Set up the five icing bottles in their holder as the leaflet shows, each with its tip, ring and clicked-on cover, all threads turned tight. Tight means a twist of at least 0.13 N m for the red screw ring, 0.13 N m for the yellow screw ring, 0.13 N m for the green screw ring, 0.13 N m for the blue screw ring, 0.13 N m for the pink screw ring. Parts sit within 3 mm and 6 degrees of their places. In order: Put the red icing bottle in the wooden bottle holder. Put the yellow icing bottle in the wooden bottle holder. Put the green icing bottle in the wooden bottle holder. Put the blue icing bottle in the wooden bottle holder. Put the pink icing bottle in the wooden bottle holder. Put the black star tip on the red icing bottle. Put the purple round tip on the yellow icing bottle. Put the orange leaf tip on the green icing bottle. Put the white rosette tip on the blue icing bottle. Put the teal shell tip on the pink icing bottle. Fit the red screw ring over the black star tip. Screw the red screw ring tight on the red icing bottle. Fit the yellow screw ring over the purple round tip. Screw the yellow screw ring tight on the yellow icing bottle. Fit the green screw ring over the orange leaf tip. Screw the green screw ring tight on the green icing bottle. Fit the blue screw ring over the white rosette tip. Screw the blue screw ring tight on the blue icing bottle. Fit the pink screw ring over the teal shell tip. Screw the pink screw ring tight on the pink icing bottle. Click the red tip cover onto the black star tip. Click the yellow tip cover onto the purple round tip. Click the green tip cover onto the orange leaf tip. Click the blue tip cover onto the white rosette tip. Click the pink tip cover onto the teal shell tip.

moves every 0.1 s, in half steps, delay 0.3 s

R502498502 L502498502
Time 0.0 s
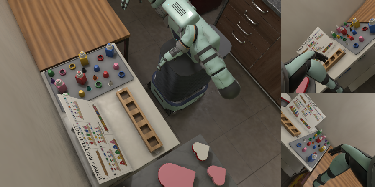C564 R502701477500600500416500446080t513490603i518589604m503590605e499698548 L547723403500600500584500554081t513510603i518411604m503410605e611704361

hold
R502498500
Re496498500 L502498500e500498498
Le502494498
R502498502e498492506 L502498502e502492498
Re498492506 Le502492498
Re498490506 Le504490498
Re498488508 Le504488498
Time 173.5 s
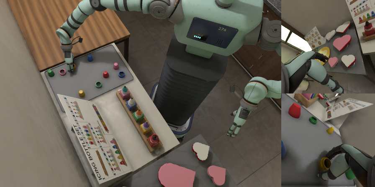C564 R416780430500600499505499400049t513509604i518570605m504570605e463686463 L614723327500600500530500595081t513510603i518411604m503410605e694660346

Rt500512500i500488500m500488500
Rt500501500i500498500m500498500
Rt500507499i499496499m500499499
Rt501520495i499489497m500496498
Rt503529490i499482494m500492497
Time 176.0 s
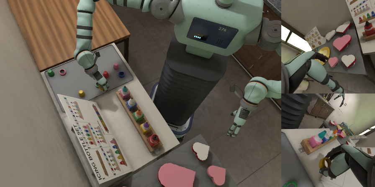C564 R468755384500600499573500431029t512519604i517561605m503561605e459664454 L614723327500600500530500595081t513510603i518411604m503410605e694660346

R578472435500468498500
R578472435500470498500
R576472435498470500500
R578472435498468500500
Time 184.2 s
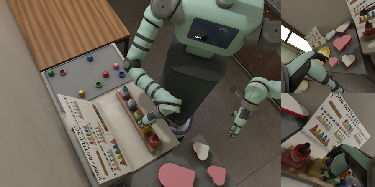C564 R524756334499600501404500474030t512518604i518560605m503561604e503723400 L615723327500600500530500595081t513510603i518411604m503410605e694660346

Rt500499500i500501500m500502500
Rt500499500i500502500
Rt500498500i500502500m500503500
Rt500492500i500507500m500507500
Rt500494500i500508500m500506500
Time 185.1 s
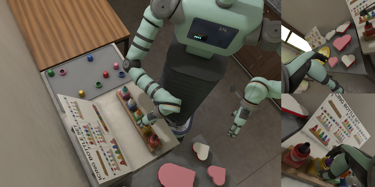C564 R524757334499600500403499474045t512510604i518569605m503569605e503723400 L615723327500600500530500595081t513510603i518411604m503410605e694660346

R498496504500408498500
R498494506500398498500
R500494506500398498500
R500496504500398498500e426430533
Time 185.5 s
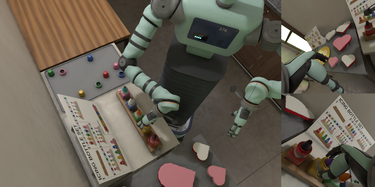C564 R524757334499600500408499461045t513510604i518568605m503568605e495718400 L615723327500600500530500595081t513510603i518411604m503410605e694660346

R500496502500398498500
R500496504500398496500
R500496504502398496500
R500496504502396498500
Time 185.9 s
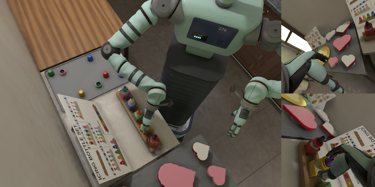C564 R524757335498600500469499405045t513510604i518568605m503568605e477703407 L614723327500600500530500595081t513510603i518411604m503410605e694660346

R498494504500404496500e492414464
R496492498498416496500
R496492496498422498500e511494477
R500494500500414498500
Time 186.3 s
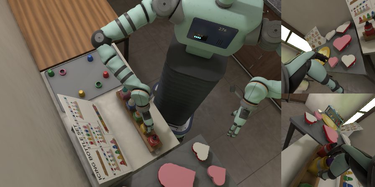C564 R524757336498600501545502411045t513510604i518568605m503568605e469688408 L614723327500600500530500595081t513510603i518411604m503410605e694660346

R500496502502404498500
R500496502502400498500
R502496502500398498500
R502496500500398500500
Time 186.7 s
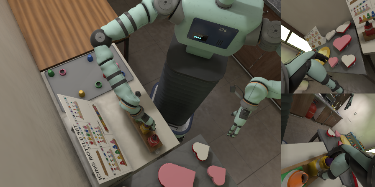C564 R523757335499600500590501456045t513510604i518568605m503568605e470684403 L614723327500600500530500595081t513510603i518411604m503410605e694660346

R502496500500400502500e572498428
R502496500500400502500
R500496502500398502500
R500498502500398504500
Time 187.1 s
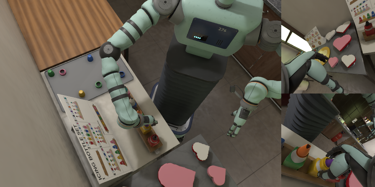C564 R523757335501600500595499531045t513510604i518568605m503568605e481690391 L614723327500600500530500595081t513510603i518411604m503410605e694660346

R500496502500400504500
R500496502500400504500
R500496500500398502500
R498496500500398502500
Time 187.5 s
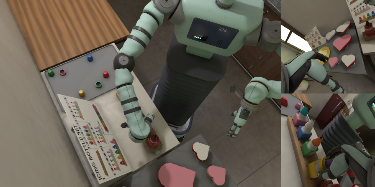C564 R523756335502600500546499589045t513510604i518568605m503568605e497689378 L615723327500600500530500595081t513510603i518411604m503410605e694660346

R498498502498404504500e508500496
R500498502498438502500
hold
hold
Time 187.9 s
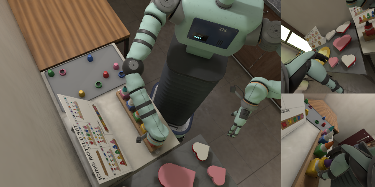C564 R523756335501600501471499596045t513510604i518568605m503568605e504689374 L615723327500600500530500595081t513510603i518411604m503410605e694660346

R498498502500500502500
hold
hold
hold
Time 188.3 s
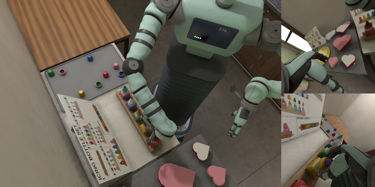C564 R524756335500600501446500584045t513510604i518568605m503568605e504689374 L615723327500600500530500595081t513510603i518411604m503410605e694660346

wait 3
Rt500502500i500498500m500498500
Rt500508500i500492500m500492500
Rt500512500i500488500m500488500
Rt500502500i500498500m500499500
Rt501510498i500496499m501499499
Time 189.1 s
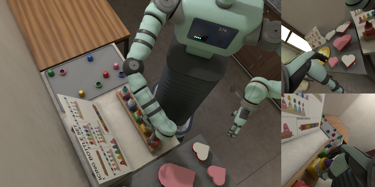C564 R523756334499600501446499584044t513510604i518568605m503568605e504689374 L615723327500600500530500595081t513510603i518411604m503410605e694660346

Rt501521494i499489497m501496498
R500496504500504500500t502528491i499483495m501492497
R500498504500538500500i499483495m500491497
R498500504498578500500t503527491i499480494m500488497
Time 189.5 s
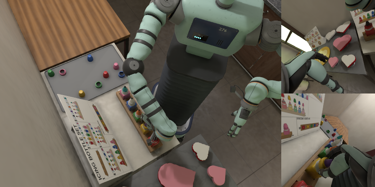C564 R523756334499600501446499584033t513516605i518562605m503562605e504689374 L615723327500600500530500595081t513510603i518411604m503410605e694660346

R498500504498596500500
R498500504500600498500
R498500504500602498500t503528490
R500502504500600500500
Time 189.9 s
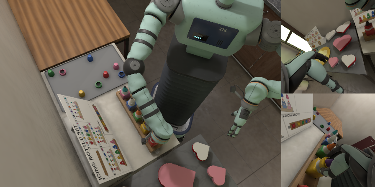C564 R524757335499600501474499596029t512519604i518561605m503562605e505688374 L615723327500600500530500595081t513510603i518411604m503410605e694660346

R500500504500600500500
R500500504498600498500
R500502504498600498500e429504558
R500502504500600498500
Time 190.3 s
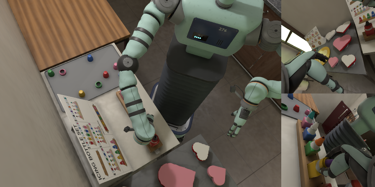C564 R524757335500600501548500587029t513518604i517560605m503561605e497689378 L614723327500600500530500595081t513510603i518411604m503410605e694660346

R500500502500600498500
R500500502498600500500e442490562
R500502502498600500500
R498502502498600500500
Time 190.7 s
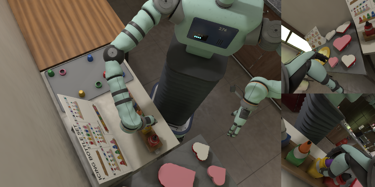C564 R524757335500600501596500529029t513518604i517560605m503561605e482689390 L614723327500600500530500595081t513510603i518411604m503410605e694660346

R498502500498592500500
R500502502498580498500
R502502504500576498500e490522529
R502502504500584500500e499578544
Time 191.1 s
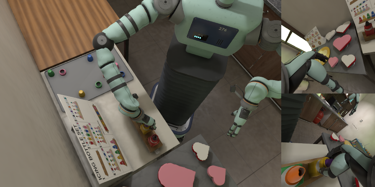C564 R524757335499600501589501454029t513518604i517560605m503561605e471684402 L615723327500600500530500595081t513510603i518411604m503410605e694660346

R498502500498596502500
R496500500496602502500
R496500500496604502500
R498502500498602502500
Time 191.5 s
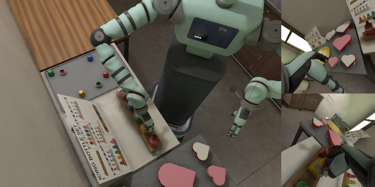C564 R525757335500600502545501411029t513518604i517560605m503561605e469688408 L614723327500600500530500595081t513510603i518411604m503410605e694660346

R498502500500602504500
R496502502500602504500e576568465
R496500504500600504500
R498500504500600504500
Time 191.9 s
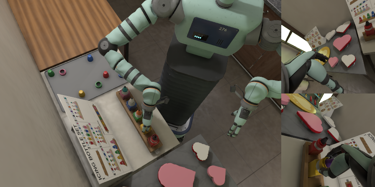C564 R524757334501600500469501405029t513518604i517560605m503561605e477704408 L615723327500600500530500595081t513510603i518411604m503410605e694660346

R498500502498588504500e626582494
R498502504500550504500
hold
hold
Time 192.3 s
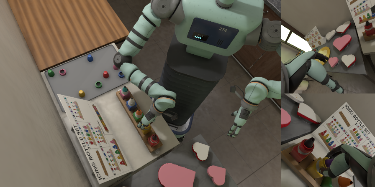C564 R524757334501600500411501454029t513518604i517560605m503561605e495719402 L615723327500600500530500595081t513510603i518411604m503410605e694660346

hold
Rt501519495i500488497m500493498
Rt500505500i500497500m500499500
Rt500499500i500501500m500501500
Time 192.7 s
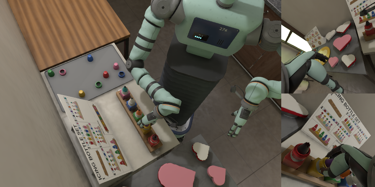C564 R524757334500600500403500475029t513518604i517560605m503560605e507726402 L615723327500600500530500595081t513510603i518411604m503410605e694660346

Ri500502500m500502500
Rt500499500i500502500m500503500
Rt500499500i500503500m500503500
Rt500494500i500507500m500507500
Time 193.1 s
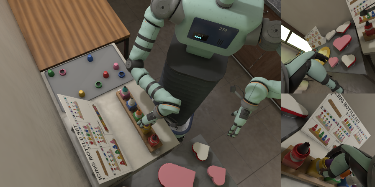C564 R524757334500600500403500475033t513515605i518561605m503561605e507726402 L615723327500600500530500595081t513510603i518411604m503410605e694660346

Rt499494499i500506500m500505500
Rt499496500i500503500
R500496502t500499500i500501500
R500496502500488500500t500501500e482492501
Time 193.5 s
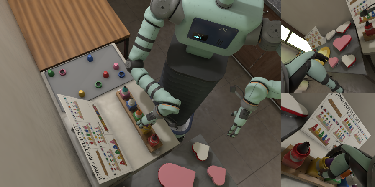C564 R524758334499600500403500475042t513512605i518566605m503567605e507726402 L615723327500600500530500595081t513510603i518411604m503410605e694660346

R500494502500448500500t500501500e428466506
R500494502500410500500m501500500
R500496504500396498500
R498496506500394498500
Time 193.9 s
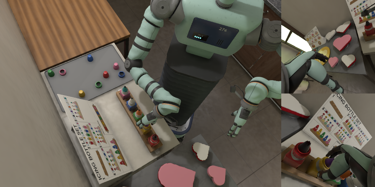C564 R524758334499600500406499466046t513510604i518568605m503568605e505726402 L615723327500600500530500595081t513510603i518411604m503410605e694660346

R500494504500394498500
R500494504500394498500
R500496504502394496500e443422519
R500496504502396496500
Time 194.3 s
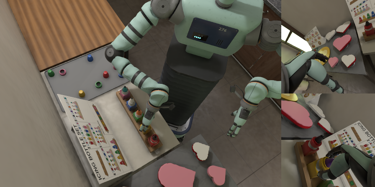C564 R524757335498600500457499410045t513510604i518568605m504568605e482711407 L614723327500600500530500595081t513510603i518411604m503410605e694660346

R498496502500404496500
R496496502500410496500
R496494500500414498500
R496492498500418498500
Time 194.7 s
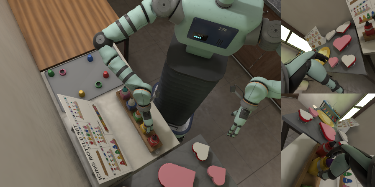C564 R524758335499600501534501406045t513510604i518568605m504568605e470695410 L614723327500600500530500595081t513510603i518411604m503410605e694660346

R498494498500416498500
R502496502500404498500
R502496502500396498500
R502494500502396498500
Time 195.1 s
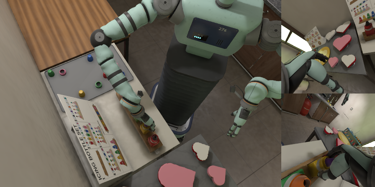C564 R523757335499600500584501446045t513510604i518568605m504568605e469685405 L614723327500600500530500595081t513510603i518411604m503410605e694660346

R502494500502396500500
R502496502500394500500
R502496502500394500500
R500496502500396502500e580490435
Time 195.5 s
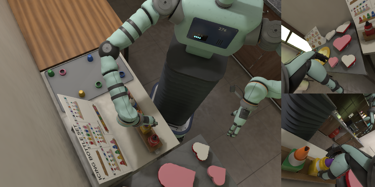C564 R523757335501600500598499520045t513510604i518568605m504568605e478690395 L614723327500600500530500595081t513510603i518411604m503410605e694660346

R500496502500396504500
R500496500500396504500
R500498500500394502500
R500496502500394502500e535492480
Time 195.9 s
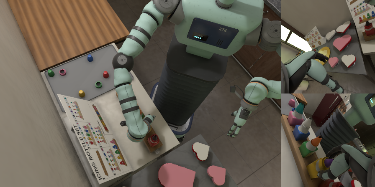C564 R523757335502600500553499585045t513510604i518568605m504568605e494690381 L615723327500600500530500595081t513510603i518411604m503410605e694660346

R500496502500396502500
R500496502498396502500
R502496502498412502500
R500498502500454502500
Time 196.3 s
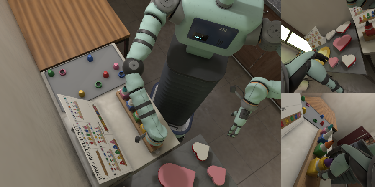C564 R523757334501600501476500597045t513510604i518568605m504568605e504689375 L615723327500600500530500595081t513510603i518411604m503410605e694660346

R498498502
R498498502500500500500
hold
hold
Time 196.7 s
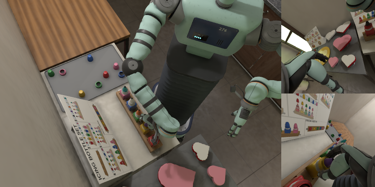C564 R524757334500600501432499573045t513510604i518568605m504568605e504690375 L615723327500600500530500595081t513510603i518411604m503410605e694660346

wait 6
R498496504
hold
hold
Rt500502500i500498500m500499500
Rt500508500i500493500m500493500
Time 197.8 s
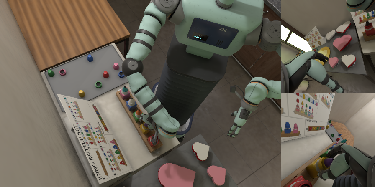C564 R524757334500600501432499573045t513510604i518568605m504568605e503690375 L615723327500600500530500595081t513510603i518411604m503410605e694660346

Rt500512500i500488500m500488500
Rt500503500i500497500m500497500
Rt501509498i500496499m500499499
Rt502520495i499489497m500497498
R500498502500502500500t502528491i499482495m500492497
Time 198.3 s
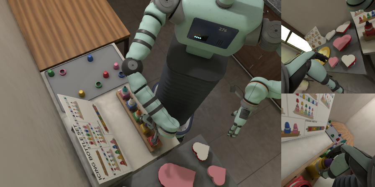C564 R523757335500600501432499573034t513516604i518562605m504562605e503690375 L615723327500600500530500595081t513510603i518411604m503410605e694660346

R498498502500536500500
R498500504500580500500t502527491i499480494m500489497
R498500504500602500500t503527491
R498502504500608500500
